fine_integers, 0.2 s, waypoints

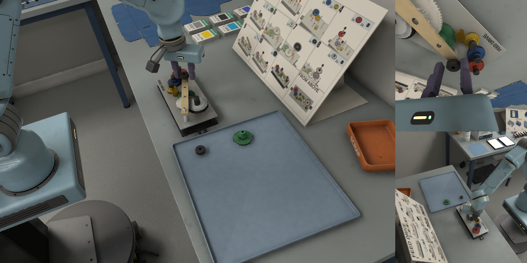R 543 17 84, 1 0 -100, -76 65 0, 33. Base. Camera 396 -674 589, 16 67 -73, 92 -36 -12
54337,1666,8424,-13149,28449,14,3347,0,0,0

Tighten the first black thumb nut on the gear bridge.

54064,962,8424,-19450,24622,-84,3347,-10,0,0
